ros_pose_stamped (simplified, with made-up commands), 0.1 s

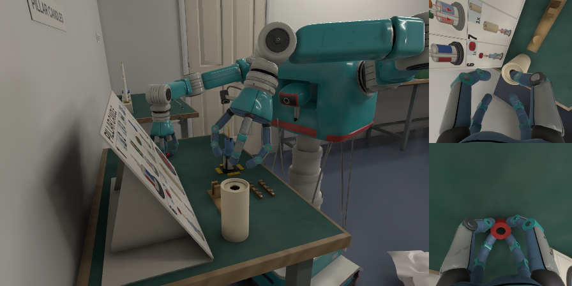R 589 -183 13, 1 0 -100, 52 86 0, 27, tips 0 -21 123, 22 0 123, 0 20 123, -19 0 123. L 653 295 174, 45 1 -89, -61 -73 -32, 49, tips 0 31 123, 31 0 123, 0 -31 123, -30 0 123. Camera 941 646 366, -54 -77 -34, -82 58 -3
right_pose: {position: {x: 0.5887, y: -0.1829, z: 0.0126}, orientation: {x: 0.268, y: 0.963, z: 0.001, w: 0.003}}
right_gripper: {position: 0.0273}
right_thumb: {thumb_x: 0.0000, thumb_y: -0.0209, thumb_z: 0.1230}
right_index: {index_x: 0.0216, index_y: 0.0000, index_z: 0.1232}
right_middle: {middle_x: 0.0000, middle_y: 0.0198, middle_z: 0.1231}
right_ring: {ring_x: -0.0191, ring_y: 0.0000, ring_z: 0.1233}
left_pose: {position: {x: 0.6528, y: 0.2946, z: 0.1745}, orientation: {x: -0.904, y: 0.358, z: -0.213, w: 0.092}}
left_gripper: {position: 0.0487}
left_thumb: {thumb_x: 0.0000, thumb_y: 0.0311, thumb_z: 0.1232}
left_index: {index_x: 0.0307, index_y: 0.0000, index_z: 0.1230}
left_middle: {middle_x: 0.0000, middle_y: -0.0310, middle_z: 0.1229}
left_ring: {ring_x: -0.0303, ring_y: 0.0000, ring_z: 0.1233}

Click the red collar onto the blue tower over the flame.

right_pose: {position: {x: 0.5887, y: -0.1830, z: 0.0134}, orientation: {x: 0.268, y: 0.963, z: 0.001, w: 0.004}}
right_gripper: {position: 0.0103}
right_thumb: {thumb_x: 0.0000, thumb_y: 0.0171, thumb_z: 0.0881}
right_index: {index_x: -0.0263, index_y: 0.0000, index_z: 0.0682}
right_middle: {middle_x: 0.0000, middle_y: -0.0276, middle_z: 0.0672}
right_ring: {ring_x: 0.0283, ring_y: 0.0000, ring_z: 0.0664}
left_pose: {position: {x: 0.6527, y: 0.2946, z: 0.1747}, orientation: {x: -0.904, y: 0.358, z: -0.213, w: 0.092}}
left_gripper: {position: 0.0486}
left_thumb: {thumb_x: 0.0000, thumb_y: 0.0310, thumb_z: 0.1231}
left_index: {index_x: 0.0302, index_y: 0.0000, index_z: 0.1230}
left_middle: {middle_x: 0.0000, middle_y: -0.0302, middle_z: 0.1228}
left_ring: {ring_x: -0.0307, ring_y: 0.0000, ring_z: 0.1233}
